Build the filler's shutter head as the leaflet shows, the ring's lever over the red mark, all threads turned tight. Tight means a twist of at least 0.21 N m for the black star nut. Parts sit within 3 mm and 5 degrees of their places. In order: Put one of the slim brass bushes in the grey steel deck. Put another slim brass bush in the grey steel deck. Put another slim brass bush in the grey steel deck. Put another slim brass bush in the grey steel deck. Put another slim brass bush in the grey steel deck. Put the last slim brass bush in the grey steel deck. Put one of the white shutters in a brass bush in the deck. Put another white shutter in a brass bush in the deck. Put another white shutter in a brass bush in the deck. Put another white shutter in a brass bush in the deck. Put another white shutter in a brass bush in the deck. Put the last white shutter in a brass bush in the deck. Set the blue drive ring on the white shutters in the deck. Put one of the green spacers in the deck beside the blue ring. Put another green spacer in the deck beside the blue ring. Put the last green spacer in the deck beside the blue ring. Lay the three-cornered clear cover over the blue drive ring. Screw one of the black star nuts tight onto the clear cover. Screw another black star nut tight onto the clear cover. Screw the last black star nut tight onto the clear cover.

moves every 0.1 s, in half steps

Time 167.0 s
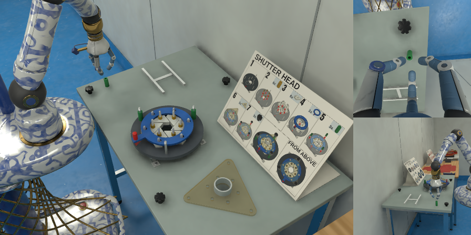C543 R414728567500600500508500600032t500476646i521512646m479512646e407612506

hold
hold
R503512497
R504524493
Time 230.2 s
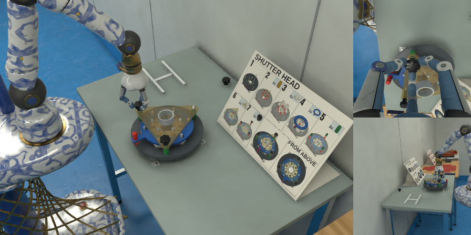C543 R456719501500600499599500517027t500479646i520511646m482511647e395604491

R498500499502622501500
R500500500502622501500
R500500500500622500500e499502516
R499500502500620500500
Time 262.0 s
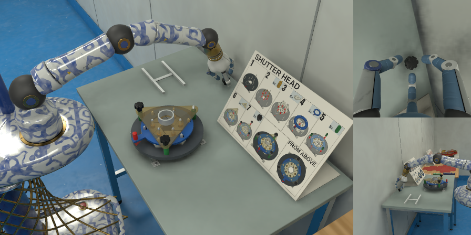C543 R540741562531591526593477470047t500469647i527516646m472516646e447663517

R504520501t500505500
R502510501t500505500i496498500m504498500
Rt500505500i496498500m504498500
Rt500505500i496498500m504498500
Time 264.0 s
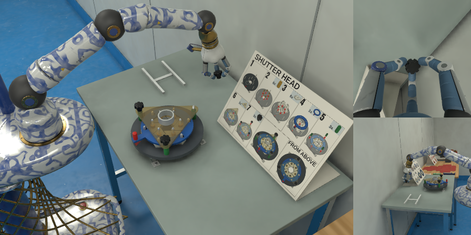C543 R529722545520597511576478561029t500479646i520512646m480512646e443645509

R470478448467408506500
R471476446468406508500
R471478446471406512500
R470480444474406517500
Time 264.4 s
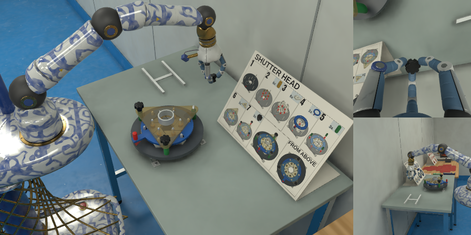C543 R524717535511599501528496596029t500479646i520512646m480512646e442641505

R469480446475404519500
R471478446477404520500
R471478446480406523500
R469478446483406526500
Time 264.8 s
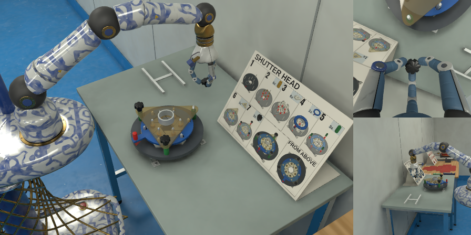C543 R516712521501599487450512586029t500479646i520512646m480512646e441638500

R471480446486406531500
R471478446487406534500
R474482452489410534500
R476486457493414535500
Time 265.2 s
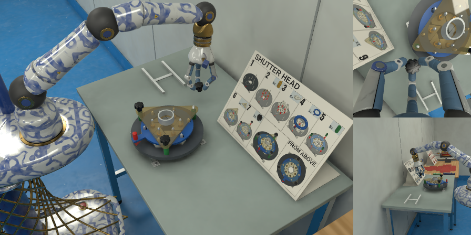C543 R510708510491596475406500534029t500479646i520512646m480512646e441637496

R481492467495420536500
R486500472496432532500
R487520475498460518500
R487536477500486506500
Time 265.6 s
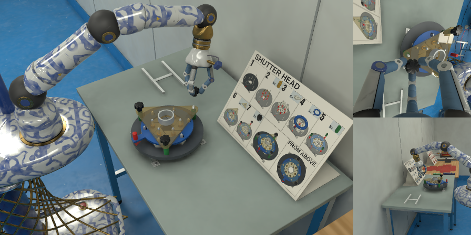C543 R507707504484593466403480490029t500479646i520512646m480512646e442637494

R490536484499498502500t500509496i490493496m510494495
R496526494t500508497i492494497m509495496
R500514500t500507497m508495496
hold
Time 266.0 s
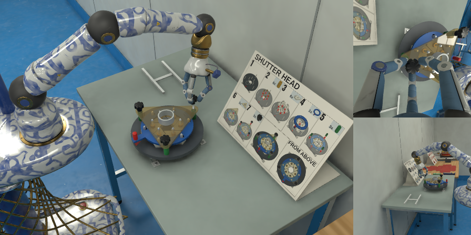C543 R505714501484593466403478487029t500479646i520512646m480512646e442637492

hold
hold
hold
R502506501501500498500
R504512501501500496500
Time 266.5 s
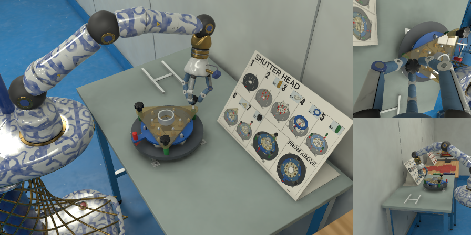C543 R505715501485593466403479487029t500478646i520512646m480512646e442637492

R502514501
R500512500
R500512500
R500510500
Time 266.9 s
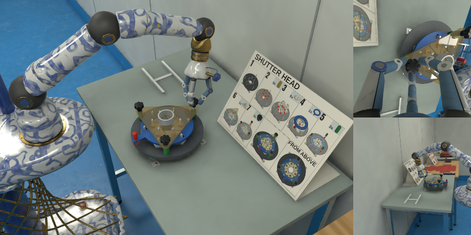C543 R506718501485593466403480487029t500478646i520512646m480512646e443638492

R500508500
R500508500
R500506500
R500504500
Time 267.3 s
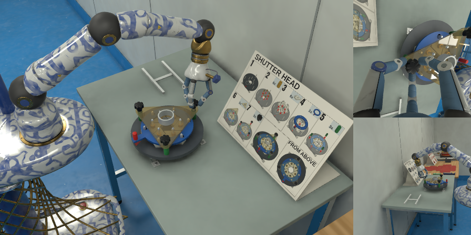C543 R506720501485593466403480487029t500478646i520512646m480512646e443638492

hold
hold
R501502498500548500500
R504502495500598500500t500509496i489494495m509494496
R504502493502620501500t500509497i490496496m508495497
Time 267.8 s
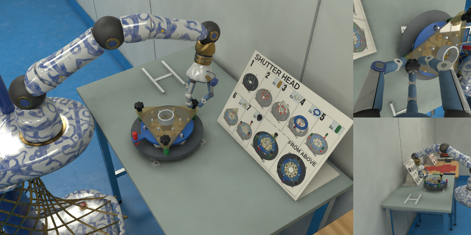C543 R506720501475593473404481520029t500479646i521511646m481512645e446643492

R502500492502622501500t500509496i488495495m509493496
R501500492501624503500t500510496i487494494m510492495
R498502493501622503500t500511496i487493494m511491495
R498500493499622502500
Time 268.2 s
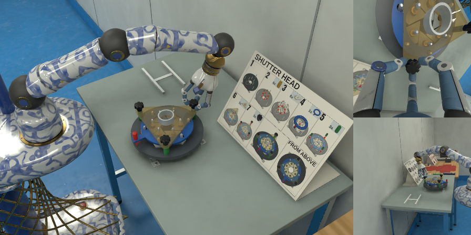C543 R506720501464593503456480588029t500479646i520512646m481512646e449648485

R497500495499620502500
R496500494502620501500e460434468
R495500496502622501500t500509496i488494495m509492495
R494500498500622500500t500507497i490496497m507494497
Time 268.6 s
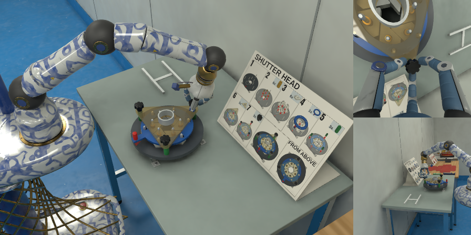C543 R505720500476593528530480593029t500479646i520512646m481512646e442635479

R494500498500622500500
R494498500502620501500t500509497i489496496m508494497
R495500503502620501500t500510496i487495495m509493496
R495500503499620502500t500511496i486494494m511492495
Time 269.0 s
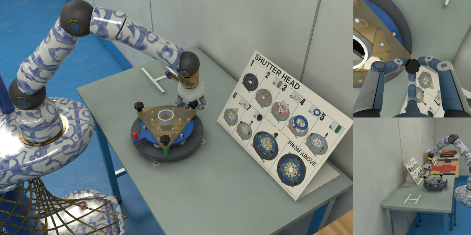C543 R505720501506593536592480535029t500478646i520512646m480512646e428621481

R496500505499620502500
R498500506500620500500
R498500506500622500500
R499500508500622500500
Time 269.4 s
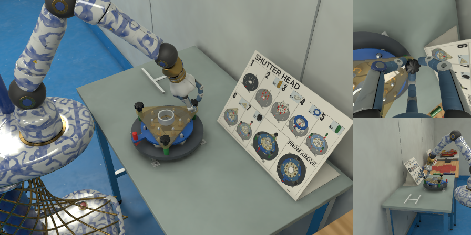C543 R504720501531593518585481451029t500478646i520511646m481511646e418615494

R501502509500622500500
R502502507500622500500e483544642
R504502508498622499500
R506502506498620499500
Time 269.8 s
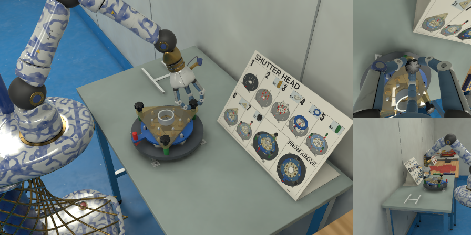C543 R505720501533593488516482403029t500479646i520511646m481512646e414622521

R507502504498622499500
R508502502497622501500
R506504502497614501500t500508497i490496496m508493496
R504504501498572499500t500503499i497498499m503498499
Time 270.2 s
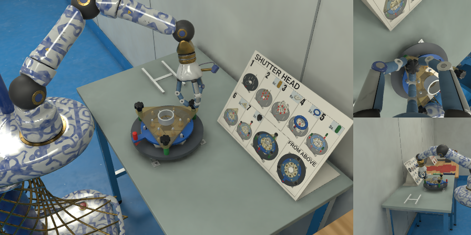C543 R505720501508593464428481433029t500479646i520512646m480512646e422642536

R500504500t500499500i501500500m499500500
R498502499499504502500t500498500m499500500
Rt500498500i501501500m498500500
Rt500498500m498501500
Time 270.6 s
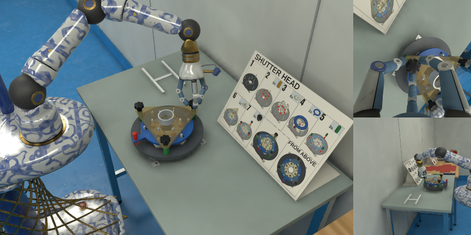C543 R505720502503593463420480443033t500477647i522513647m479513646e424645536

R500502500500500500500t500494500i504503499m495502500
Rt500490500i507504499m493504500
Rt500492500i506503500m494503500
hold
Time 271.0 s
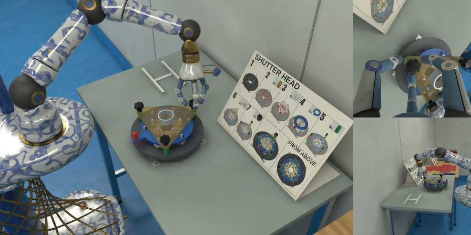C543 R505720502503593463420480443048t500468647i528516646m473516646e424645536

hold
hold
hold
R498498499501494503500
R499498497502482507500
